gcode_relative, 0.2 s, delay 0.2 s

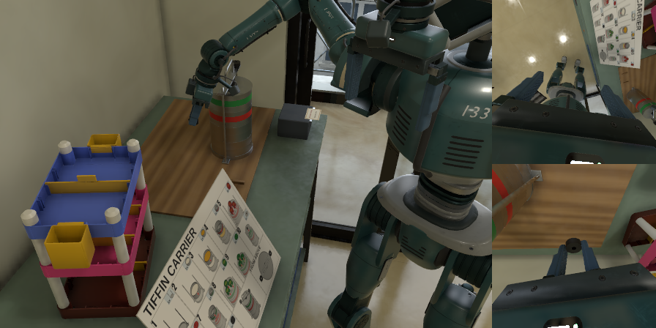R 235 -650 225, 26 -23 -94, 63 77 -2, 28. L 352 16 587, 0 0 -100, 0 -100 0, 110. Base. Camera 889 318 916, -53 -60 -60, -74 67 -1

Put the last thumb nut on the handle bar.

T1 G91 G1 X-4.2 Y4.6 Z17.0 A-0.1 B0.0 C8.3 S20.0
